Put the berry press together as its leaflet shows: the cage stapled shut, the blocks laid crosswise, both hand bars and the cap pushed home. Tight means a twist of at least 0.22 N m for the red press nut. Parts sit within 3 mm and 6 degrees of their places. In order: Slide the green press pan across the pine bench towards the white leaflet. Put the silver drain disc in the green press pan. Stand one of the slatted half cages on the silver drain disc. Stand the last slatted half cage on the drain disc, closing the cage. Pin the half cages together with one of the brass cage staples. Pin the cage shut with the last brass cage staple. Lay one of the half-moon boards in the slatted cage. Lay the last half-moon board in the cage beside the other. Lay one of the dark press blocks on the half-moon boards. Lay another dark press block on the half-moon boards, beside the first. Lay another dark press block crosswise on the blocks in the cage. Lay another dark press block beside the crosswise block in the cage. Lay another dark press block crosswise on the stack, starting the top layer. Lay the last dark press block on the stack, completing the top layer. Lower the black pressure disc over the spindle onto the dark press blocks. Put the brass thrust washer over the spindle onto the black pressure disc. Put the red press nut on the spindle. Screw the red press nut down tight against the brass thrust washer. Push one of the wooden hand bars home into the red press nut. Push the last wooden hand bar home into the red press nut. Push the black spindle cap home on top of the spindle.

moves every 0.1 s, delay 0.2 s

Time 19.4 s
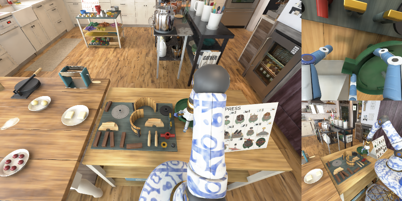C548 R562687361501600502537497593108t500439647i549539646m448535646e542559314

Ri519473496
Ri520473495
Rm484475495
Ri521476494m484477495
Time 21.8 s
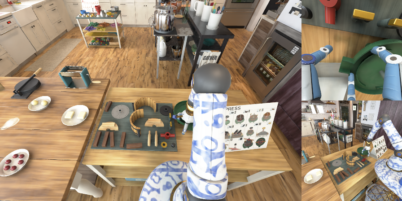C548 R560687358501600503538497592104t500439647i550531647m447529647e541557312

R499486501i527485492m482493496
R497480499i525486492m486495497
R496480497i519486493m491496498
R500484500i487507504m509506502
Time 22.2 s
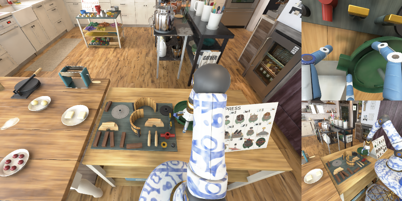C548 R561684360500600501538499592114t500439647i562527646m438525646e541557312

R501490501i479510505m515508503
R500494500i479511505m514507502
R500497500m508504501
R501498500i495503501
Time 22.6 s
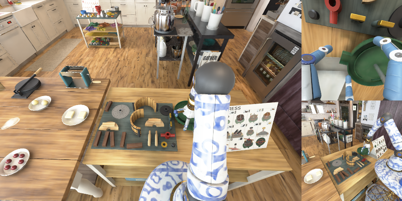C548 R560677360500600501537500593116t500439647i566524645m438526646e541554309

hold
R500500500
Ri499500500
Rt500499500m501500500
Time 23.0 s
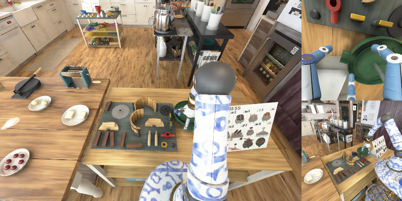C548 R561676360500600500537500593107t500439647i554531647m446530646e541553309

R493498502501500499500t500504500i495498500m506497500
R482496505503500499500t500510500i490495500m511494500
R466493509506499498500t500511500i490494500m511494500
R452490512509499497500t500508500i490494500m511494500
R443487514511499497500t500505500i490494500m511494500
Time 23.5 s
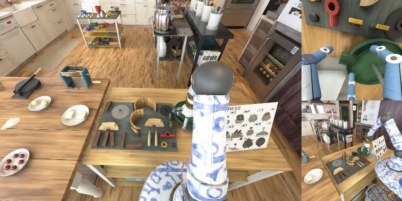C548 R557676361501600502537497593097t500443647i549529647m451528646e539552308

R441487515511499497500t500504500i490494500m511494500
R442488515511499497500t500506500i490494500m510494500
R442488515511499497500t500511500i489494500m510494500
R442488515511499497500t500512500i494497500m504498500
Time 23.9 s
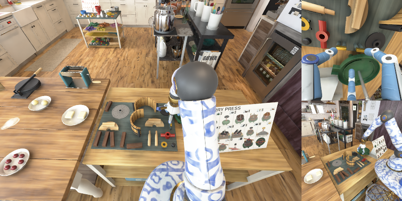C548 R534671368506598517535482592071t500452647i537521647m465520647e525549301

R442488515511499496500t500512500i495497500m504498500
R442488515511499496500t500503499i494497498m506497498e452512481
R441488515511499496500t500512496i481489493m520489493e453516480
R442488515511498496500t500504500i499499500m501500500e456520480
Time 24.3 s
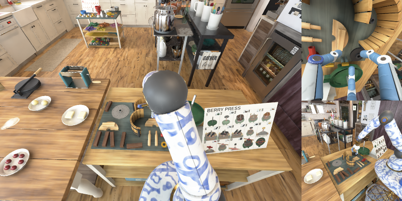C548 R508665375511594533532465588049t500466647i528516647m473516647e507551294

R443488515511498496500t500510498i492495497m508495497
R442488515511499497500t500498502i508505503m491505503
R442488516512499497500
R443489516512499496500
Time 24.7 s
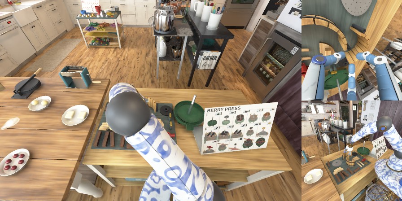C548 R483660383515587548528450582030t500474645i519511644m482511644e487560286

R442489515511499496500
R447499514510499496500
R455514513510499497500
R470533509507499498500
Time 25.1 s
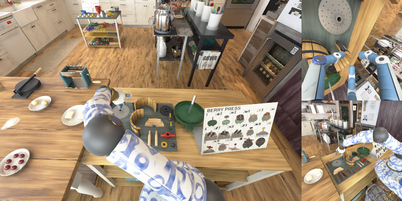C548 R457654390520577561524436573040t500471647i524514646m476514646e473575282

R487551504
R499553502
R503544501
R503531500
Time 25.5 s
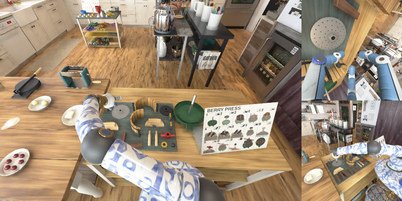C548 R443667394522570568521428567041t500471647i525515646m475514646e464594284

R502520500
R501512500
R501506500
R501503500
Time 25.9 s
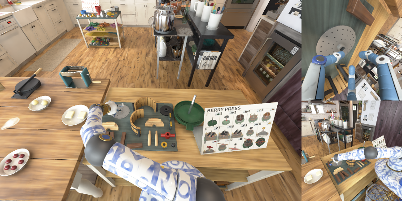C548 R444682394522570568521428566041t500471647i525515646m475514646e463603285

hold
hold
Rt500502500
Rt500513501
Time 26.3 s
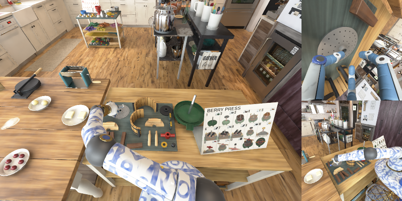C548 R444684394522570568521428566041t500471647i525515646m475514646e462605285

Rt500523493
Rt500529483
Rt500529479
Rt500523480
Rt500518483
